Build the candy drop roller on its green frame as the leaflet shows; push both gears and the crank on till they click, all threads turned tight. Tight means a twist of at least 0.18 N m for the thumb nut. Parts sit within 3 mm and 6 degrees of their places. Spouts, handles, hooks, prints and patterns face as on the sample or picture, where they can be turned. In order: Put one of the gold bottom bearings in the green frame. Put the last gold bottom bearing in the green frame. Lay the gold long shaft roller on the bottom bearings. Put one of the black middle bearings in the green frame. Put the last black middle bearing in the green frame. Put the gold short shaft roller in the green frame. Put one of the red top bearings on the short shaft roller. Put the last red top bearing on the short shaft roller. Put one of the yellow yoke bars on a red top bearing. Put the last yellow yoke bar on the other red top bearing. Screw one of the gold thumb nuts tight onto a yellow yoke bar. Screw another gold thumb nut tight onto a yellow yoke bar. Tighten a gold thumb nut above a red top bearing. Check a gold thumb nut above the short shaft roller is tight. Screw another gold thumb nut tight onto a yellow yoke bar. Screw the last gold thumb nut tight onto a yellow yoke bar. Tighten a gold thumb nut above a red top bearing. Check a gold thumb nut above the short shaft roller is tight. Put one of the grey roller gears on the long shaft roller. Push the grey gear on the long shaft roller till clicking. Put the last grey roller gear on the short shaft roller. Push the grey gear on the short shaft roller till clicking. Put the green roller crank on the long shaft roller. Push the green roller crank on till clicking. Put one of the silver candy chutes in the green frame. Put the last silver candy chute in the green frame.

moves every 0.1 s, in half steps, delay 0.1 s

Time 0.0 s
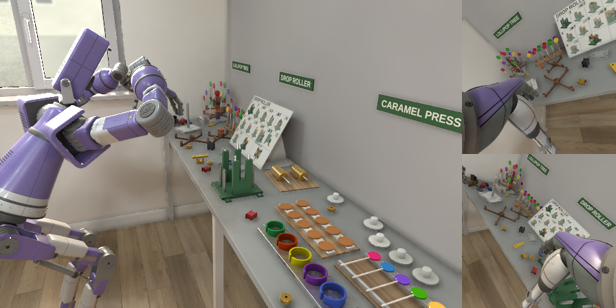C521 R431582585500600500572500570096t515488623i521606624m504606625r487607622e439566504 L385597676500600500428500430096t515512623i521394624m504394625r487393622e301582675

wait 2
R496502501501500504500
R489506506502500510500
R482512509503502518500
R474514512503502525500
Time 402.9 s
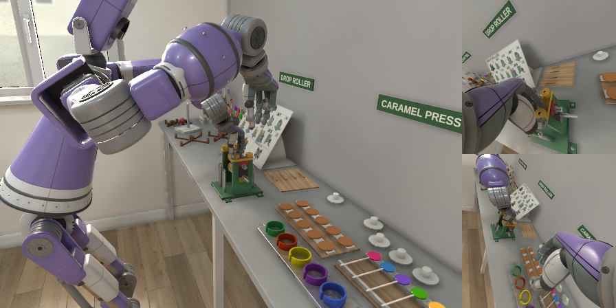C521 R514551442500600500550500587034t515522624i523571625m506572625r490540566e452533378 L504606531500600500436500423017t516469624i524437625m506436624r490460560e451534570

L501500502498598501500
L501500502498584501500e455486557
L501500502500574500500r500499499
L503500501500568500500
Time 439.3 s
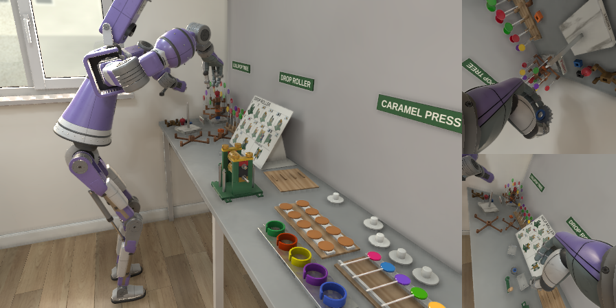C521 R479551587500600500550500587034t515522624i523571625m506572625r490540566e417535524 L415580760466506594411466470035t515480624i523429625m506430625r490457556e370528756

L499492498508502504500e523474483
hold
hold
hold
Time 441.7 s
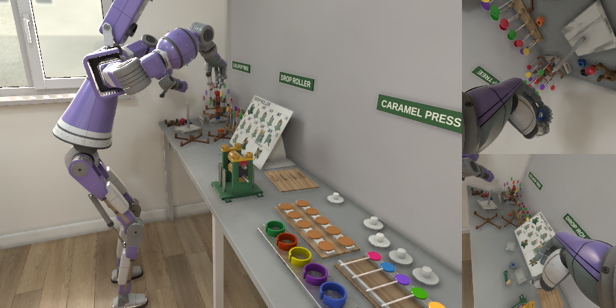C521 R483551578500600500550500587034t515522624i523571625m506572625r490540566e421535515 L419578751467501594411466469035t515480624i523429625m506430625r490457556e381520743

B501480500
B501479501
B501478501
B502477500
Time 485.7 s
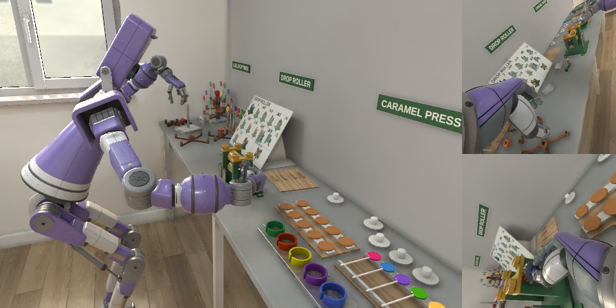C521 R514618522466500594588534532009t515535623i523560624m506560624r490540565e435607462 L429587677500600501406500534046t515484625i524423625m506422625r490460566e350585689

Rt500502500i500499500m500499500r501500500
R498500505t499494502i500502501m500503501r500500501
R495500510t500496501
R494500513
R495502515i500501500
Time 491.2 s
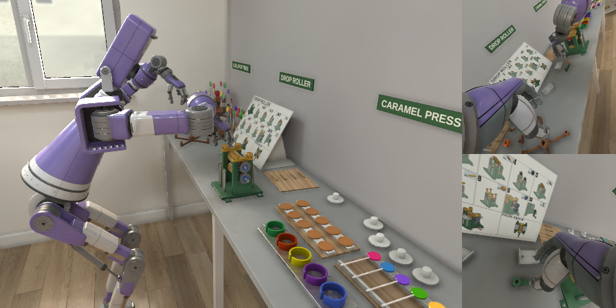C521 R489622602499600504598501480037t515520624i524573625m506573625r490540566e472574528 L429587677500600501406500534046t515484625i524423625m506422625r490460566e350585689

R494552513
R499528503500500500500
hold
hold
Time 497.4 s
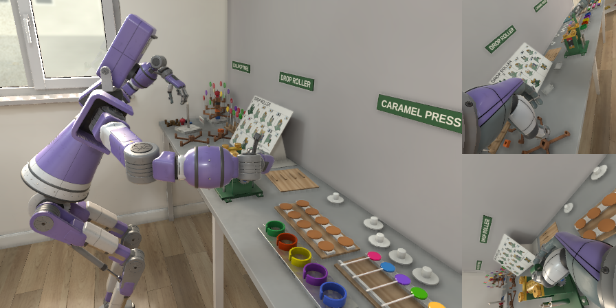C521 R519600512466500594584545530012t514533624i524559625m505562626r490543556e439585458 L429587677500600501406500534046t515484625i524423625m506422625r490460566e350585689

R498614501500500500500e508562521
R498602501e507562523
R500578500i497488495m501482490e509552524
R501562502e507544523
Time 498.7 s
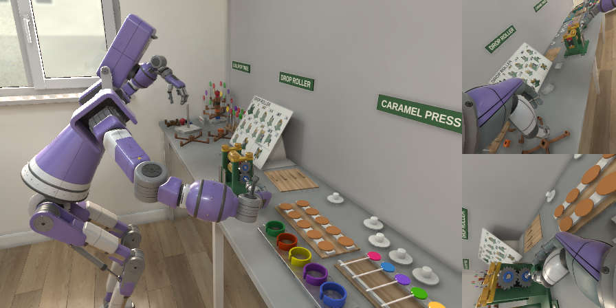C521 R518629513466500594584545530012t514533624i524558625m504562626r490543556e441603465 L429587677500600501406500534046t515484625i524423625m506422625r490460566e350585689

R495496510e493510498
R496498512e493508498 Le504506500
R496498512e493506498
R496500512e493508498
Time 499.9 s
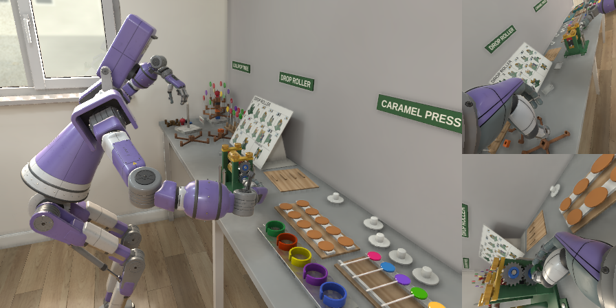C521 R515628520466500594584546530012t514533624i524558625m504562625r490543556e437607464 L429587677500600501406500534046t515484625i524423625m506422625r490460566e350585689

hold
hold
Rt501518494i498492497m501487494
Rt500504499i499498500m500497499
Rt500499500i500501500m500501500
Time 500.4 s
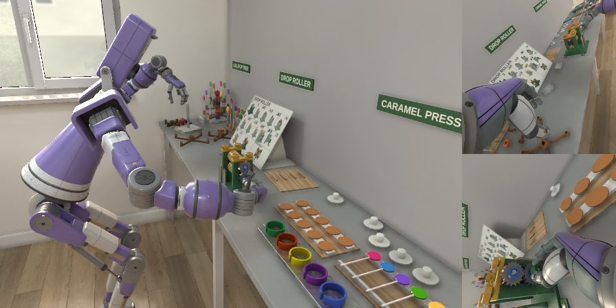C521 R515628520466500594584545530013t514532624i524558625m505562625r490543556e437607464 L429587677500600501406500534046t515484625i524423625m506422625r490460566e350585689

Rt500499500i500501500m499502500
Rt500499500i500502500m500502500
Rt500498500i500503500m500502500
Rt501495500i500508500m500506500r500499502
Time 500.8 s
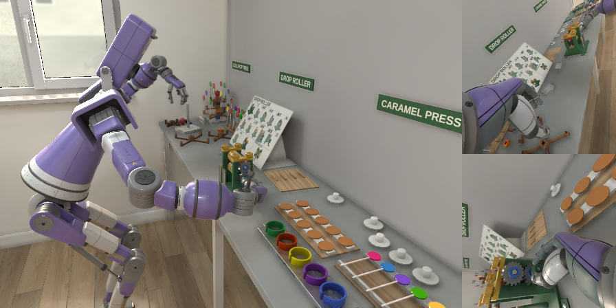C521 R515628520466500594584545530017t514530624i524560625m504564626r490543556e437607464 L429587677500600501406500534046t515484625i524423625m506422625r490460566e350585689

Rm501505500r500498506
Rm501503500r500498508
Ri499502500m502500500r500498506
R499500498r500499504
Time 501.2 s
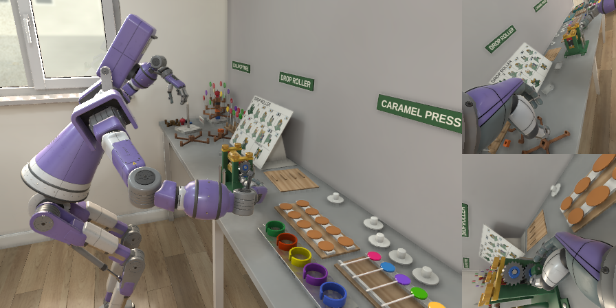C521 R515628520466500594584545530028t515525624i524568625m505569626r490541562e437607464 L429587677500600501406500534046t515484625i524423625m506422625r490460566e350585689

R502502489
R504502482r500500502
R506504481
R504504483
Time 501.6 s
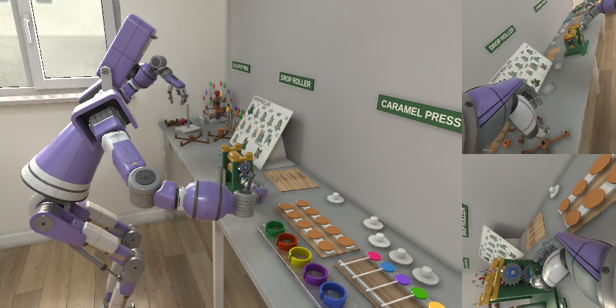C521 R516628518466500594584545530028t515525624i523568625m506569626r490540566e438607464 L429587677500600501406500534046t515484625i524423625m506422625r490460566e350585689

R503504490
hold
hold
Rt500501500m500498500
Rt500505500i500496500m500494500
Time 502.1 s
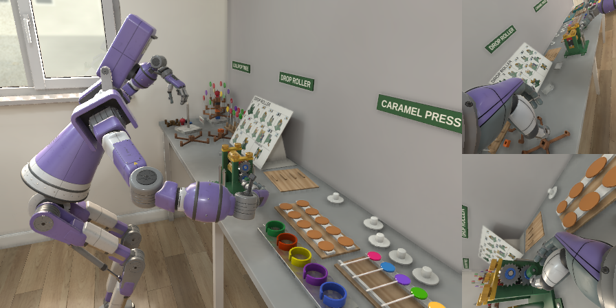C521 R516629516466500594584545530028t515525624i523568625m506569626r490540566e438607465 L429587677500600501406500534046t515484625i524423625m506422625r490460566e350585689

hold
Rt500504500i500496500m500494499
Rt500504500i500496500m500494500
Rt500504500i500496500m500495500
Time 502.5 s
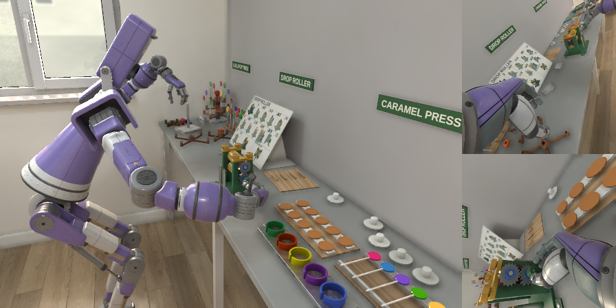C521 R516629516466500594584545530017t515530624i523564625m506562625r490540566e438607465 L429587677500600501406500534046t515484625i524423625m506422625r490460566e350585689

Rt500504500i500496500m500496500
Rt500504500i500496500
Rt500504500i500496500
Rt500505499i500498500m500497499
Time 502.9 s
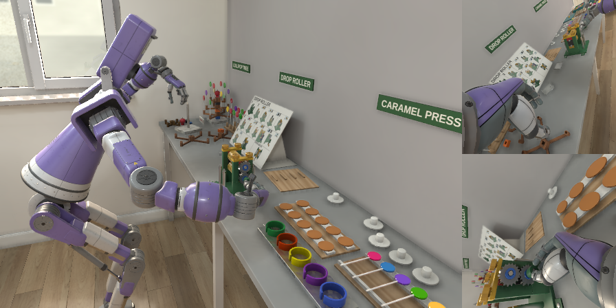C521 R516629516466500594584545530007t515535624i524559625m506557625r490540566e438607465 L429587677500600501406500534046t515484625i524423625m506422625r490460566e350585689

Rt499500500i500500501m500499500
R500500504t500504499i500498500m500498500
R497500510t501512496i499494498m499495498r500501498
R495500515t500500501i500499499m500501500r500501500
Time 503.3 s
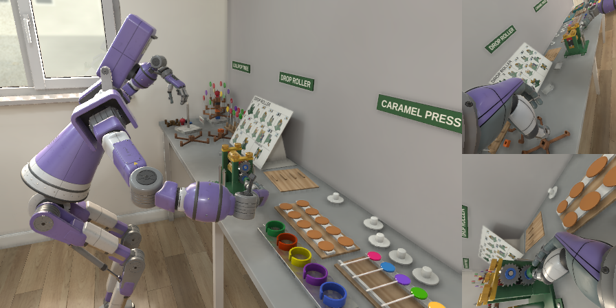C521 R516629517466500594584545531001t515539624i524556625m506555625r490540566e438607465 L429587677500600501406500534046t515484625i524423625m506422625r490460566e350585689

R495500515
R494500513t500494502i501503501r500499501
R492500518t500493502
Rt499491502i501502501m500502501
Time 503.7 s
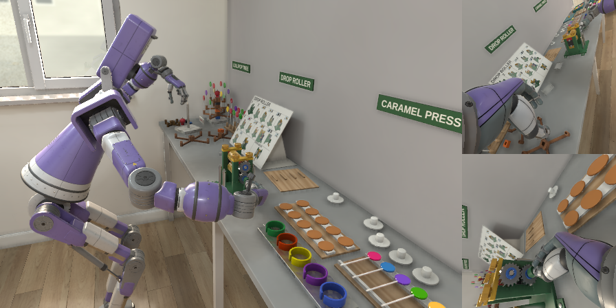C521 R516629518467500594584545530000t516543623i523555624m506555625r490540566e437607464 L429587676500600501406500534046t515484625i524423625m506422625r490460566e351585689

Rt499490502
Rt499489503i500503502
R492498518t499489503
Rt499488503m500503502
Rt499487503i501506502
R489500523
R487500528t500487503i502507502
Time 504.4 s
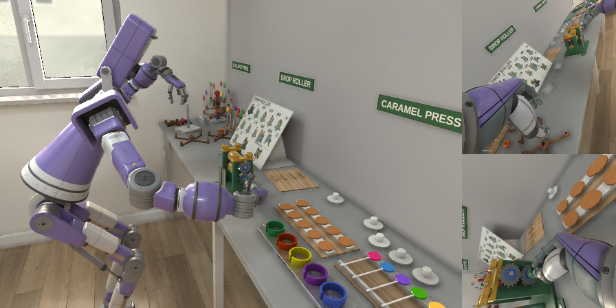C521 R516629518467500594584546529000t515541623i523553625m506556625r490540566e437607464 L429587676500600501406500534046t515484625i524423625m506422625r490460566e350585689

R487500533t500486503
R485500535t500485503i502508502
R484500536m500504502
R484500536t500484504i502509503
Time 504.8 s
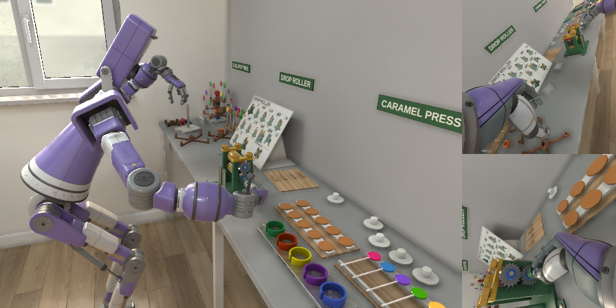C521 R516629518468500595584545529000t515540623i523553625m506555625r490540566e437607463 L429587676500600501406500534046t515484625i524423625m506422625r490460566e351585689

R482500539
Rt500496501i501502501m500499500
R483500540t501503499i500499499m500497499r500500498
Rt501504499r500500497
Rt501505499m500497499r500500497
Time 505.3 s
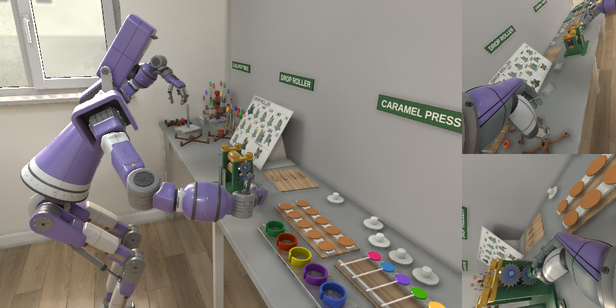C521 R516629518468500595584545528000t515540623i523553624m506555625r490540566e436607463 L429587676500600501406499534046t515484625i524423625m506422625r490460566e351585689

Rt501507498i499496499m500496499r500500497
Rr500500497
Rr500500497
Rt501506498i499497499m500500499r500500497 Lt500501500i500499500m500499500
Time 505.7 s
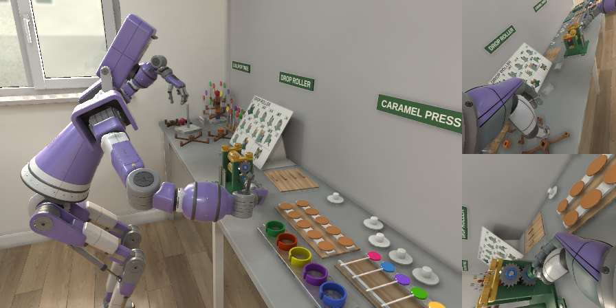C521 R516629518468500595584545529000t515541623i523554624m506551624r490540561e436607463 L429587676500600501406499534046t515484625i524423625m506422625r490460566e350585689

R487500528t501503499i500499500m500503500r500500499 L508508504497492499500t500507500i500493500m500493500
R495500510t500494501i500506501m500509501r500500503 L521518499496482500500t500512500i500487500m500488500
R505500485t500486502i501513501m500515502r500500506 L541532491492466501500t500516500i500484500m500484500
R514500458t500484502i501514501m500513501 L559540482490452502500t500518500i500484500m500483500
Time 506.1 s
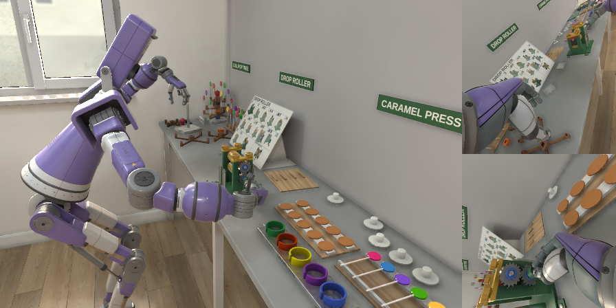C521 R516629518467500594584545530000t515541622i523554624m506555624r490540560e437608464 L431588676500600500404500528059t515490625i524416625m506416625r490460566e351586689

R524492438t500487502i501511501m500508501r500501504 L571546473490444502500t500513499i500488500m500487500
R525480435t500495500i500504500 L578550469489440500500t500507499
R517456449495496498500r500500501 L579552471490436497500
R506436464488490496500 L579552471490436495500
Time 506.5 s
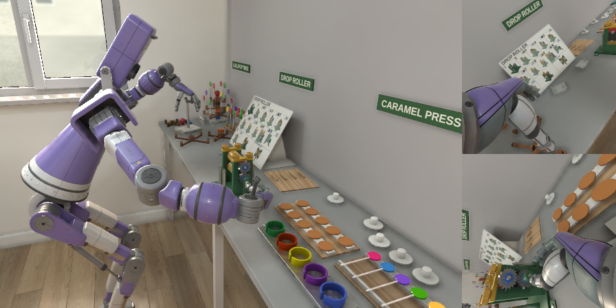C521 R520627508466500594584545530028t515525625i524569625m506568625r490540566e443606468 L444597671500600492400499492094t515508624i524398625m506398625r490460566e360591689

R493432481477482489500 L576550469490438495500
R478444498466472483500 L576552469490438495500
R467452510459464475500 L576554469491436493500
R465456515456462474500 L574552470493436492500
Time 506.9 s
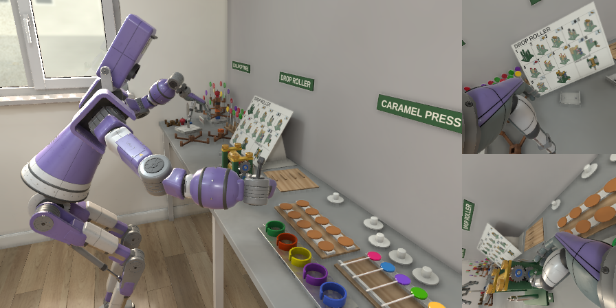C521 R518615503455517588583544534028t515525624i524569625m506568625r490540566e446598467 L461608664507599486414499449096t515509624i524398625m506398625r490460566e377600685

R463454516456460469500 L576554469492436490500
R463456516460462468500e492460484 L576552469494438489500
R459456517463462463500 L575554467495436491500
R458456518466462461500 L575554467496436491500
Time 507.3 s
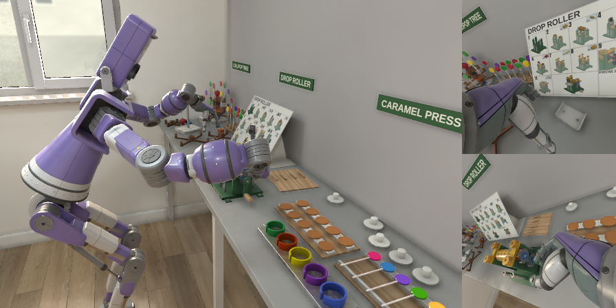C521 R510608505442551564581539543028t515525624i524569625m506568625r490540566e446590464 L476618658519597486444500417096t515509624i524398625m506398625r490459566e395609675

R459460517470462460500 L568554470496444491500
R459458517471462457500 L559558474499452492500
R455458517473462457500 L537554484500468494500
R454458515477462455500 L515546494500486496500
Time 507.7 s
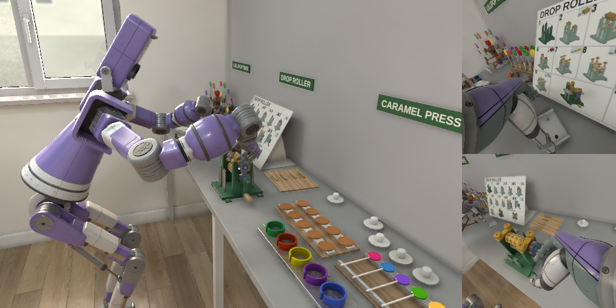C521 R502600508448579533577528557028t515525624i524569625m506568625r490540566e443584460 L491629652529595494481499402096t515509624i524398625m506398625r490459566e410614660

R452458516480460452500 L504532499499496498500
R452460516484462452500
R454464513489464453500
R456466512491464454500
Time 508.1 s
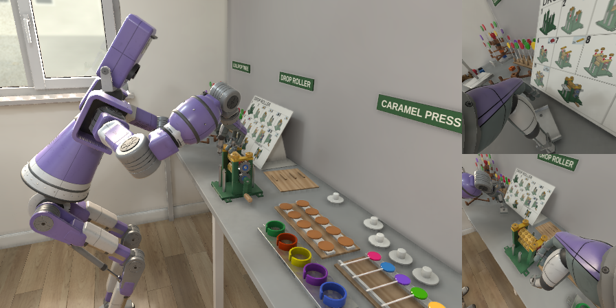C521 R493593510472596508567514573028t515525624i524569625m506568625r490540566e436579455 L493636651531595496487499401096t515509624i524398625m506398625r490459566e411617657

R465472509495472463500
R475480507497480475500
R486488503501488487500
hold
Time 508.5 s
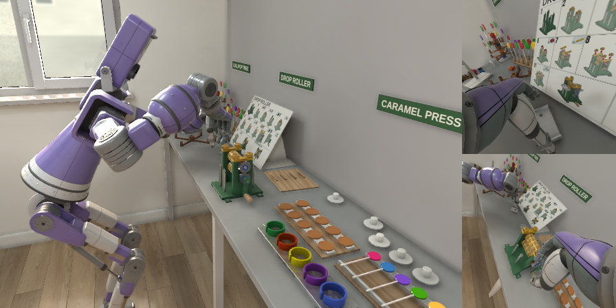C521 R487587511498600499553502585028t515525624i524569625m506568625r490540566e426572450 L493636651531595495487499401096t515509624i524398625m506398625r490459566e411617657

hold
R500502500500500500500
hold
R500500500
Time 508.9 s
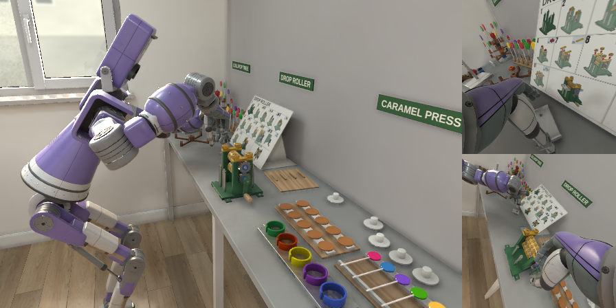C521 R486586512500600500550500586028t515525624i524569625m506568625r490540566e424571449 L493636651531595495487499401096t515509624i524398625m506398625r490459566e411617657

hold
L498510501
L496522501
L496534501e489508504
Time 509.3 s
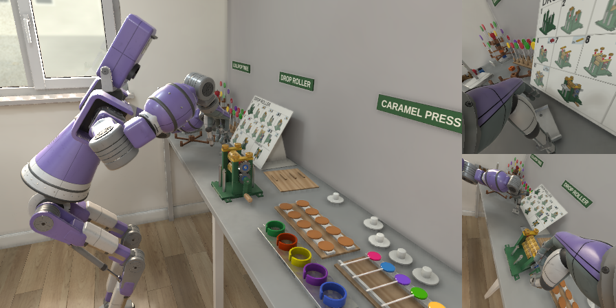C521 R486586512500600500550500586028t515525624i524569625m506568625r490540566e424571449 L493636651531595495487499401096t515509624i524398625m506398625r490459566e410617657

L497536503503500501500
L497534503
L498530501
L500518500
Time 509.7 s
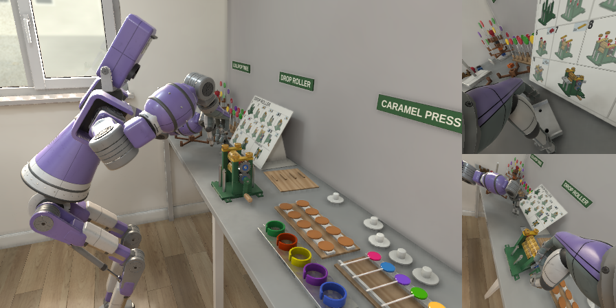C521 R486586512500600500550500586028t515525624i524569625m506568625r490540566e424571449 L492643651530595496487500401096t515509624i524398625m506398625r490459566e408619658

L500508500
hold
hold
Lt500495500i500504500m500504500
Lt500494500i500505500m500505500
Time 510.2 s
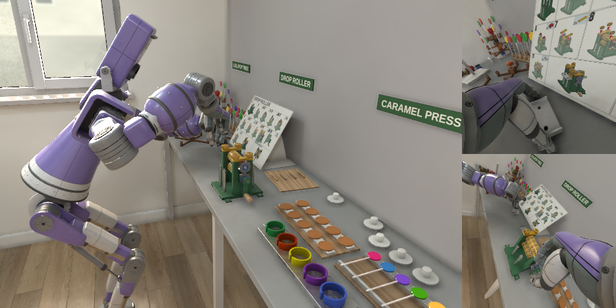C521 R486586512500600500550500586028t515525624i524569625m506568625r490540566e424571449 L492646651531595497487501401095t515508624i524398625m507398625r490459566e407620657

Lt500495500i500504500m500505500
Lt500495500i500504500m500505500
Lt500494500i500504500m500505500
Lt500494500i500504500m500505500
Lt500494500i500504500m500505500
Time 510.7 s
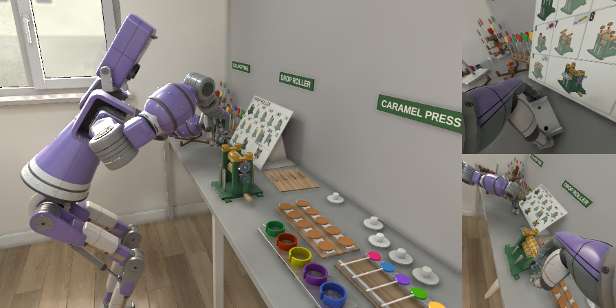C521 R486586512500600500550500586028t515525624i524569625m506568625r490540566e424571449 L492646651530595497487501401080t515500624i524406626m507404625r490459566e407620657

Lt500500501i500499500m499505500
Lt500497500i500501500m499501500
Lt501487500i500505500m499504500r500500499
Lt501478499i499510501m500508500r500500497
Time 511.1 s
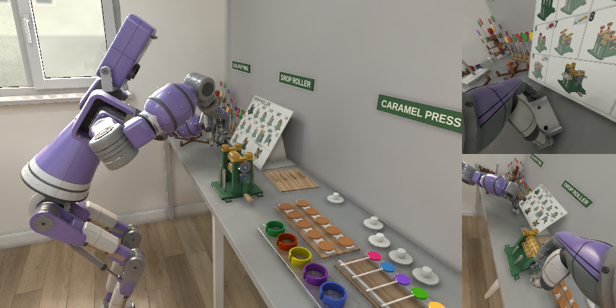C521 R486586512500600500550500586028t515525624i524569625m506568625r490540566e424571449 L492646651530595497487501401077t515499624i524406625m506406625r490459566e407620657

Lt501475499i499512501m500511500
Lt501477499m500512500r500500497
Lt501476499i499513501m500513500r500500497
hold
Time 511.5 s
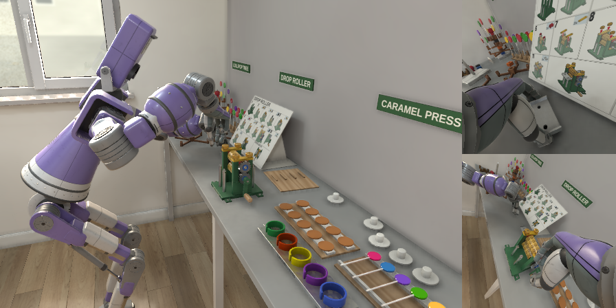C521 R486586512500600500550500586028t515525624i524569625m506568625r490540566e424571449 L492646651530595497487501401075t515496624i524407625m507406625r490459562e407620657

Lr500500497
hold
L500494500m500512499r500499497
L500478500
L502454499
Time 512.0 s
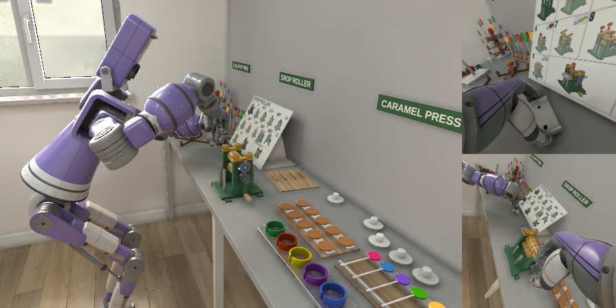C521 R486586512500600500550500586028t515525624i524569625m506568625r490540566e424571449 L492645651530595497487501401074t515496624i523407626m507407625r490459559e408620657

L501430497499508498500r500499498
L502422493500520500500
L501428487500538500500e498466529
L503440480498554501500
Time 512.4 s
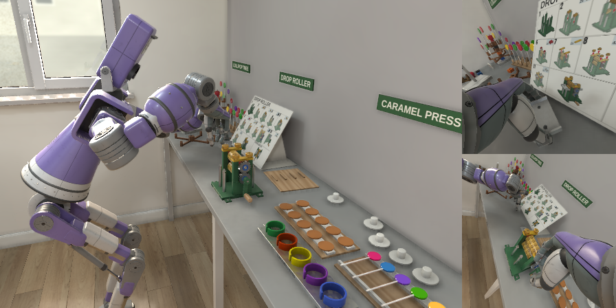C521 R486586512500600500550500586028t515525624i524569625m506568625r490540566e424571449 L492633651531595495481501402074t515496624i523407626m507407625r490458556e410616659

L504450477500562500500
L506458476500564500500
L506462476500564500500
L504462477498564501500
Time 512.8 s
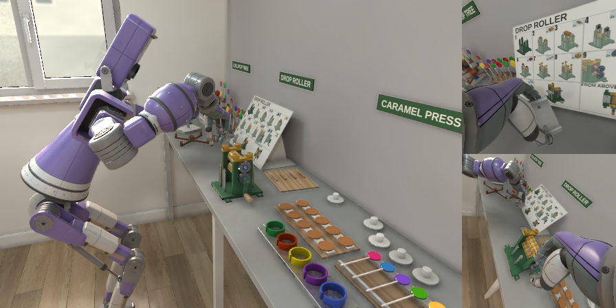C521 R486586512500600500550500586028t515525624i524569625m506568625r490540566e424571449 L493622646525595483443501418074t515496624i523407626m507407625r490458556e407611665

L504462477498564501500
L506462476500564500500e496474518
L508462476500564500500
L506462476500564500500
